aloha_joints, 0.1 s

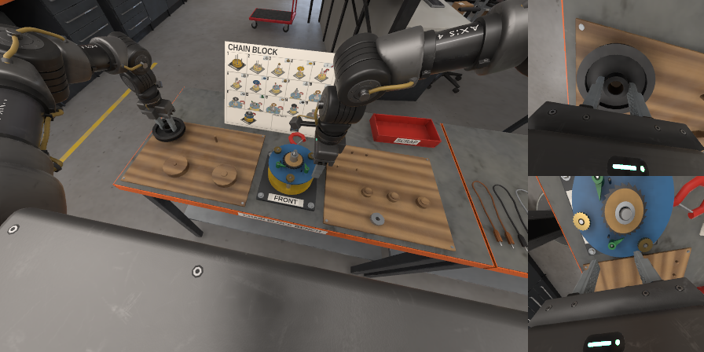R joints 110 10 -114 111 -65 11 -82, 459 -78 131, 0 0 -100, 100 3 0, 62. L joints 95 42 -124 59 -65 18 -72, 597 507 40, 1 0 -100, -3 -100 0, 41. Torso joints 795. Base. Camera 117 13 587, 51 10 -86, 19 -98 0
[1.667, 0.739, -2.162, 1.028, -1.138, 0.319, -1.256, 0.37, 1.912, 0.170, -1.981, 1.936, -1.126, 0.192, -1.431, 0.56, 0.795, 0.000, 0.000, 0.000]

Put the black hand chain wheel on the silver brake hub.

[1.709, 0.752, -2.157, 1.067, -1.172, 0.313, -1.247, 0.26, 1.928, 0.293, -2.044, 2.099, -1.087, 0.117, -1.662, 0.53, 0.796, 0.000, 0.000, 0.000]
